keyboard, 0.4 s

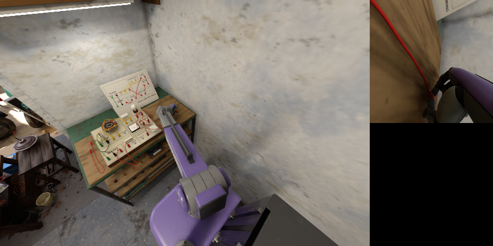R -73 799 806, 66 73 16, -18 -5 98, 0, tips 18 38 103, 19 59 103, 7 32 72, -8 28 66, -16 31 57. Base. Head -42 50. Camera 1673, 0 76 65, 100 0 0

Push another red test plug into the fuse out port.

> a39 r84 s15 i3 q8 j10 thumb -1 -8 4 index -2 8 5 middle 0 2 -2 ring 0 0 -1 little -1 0 -2
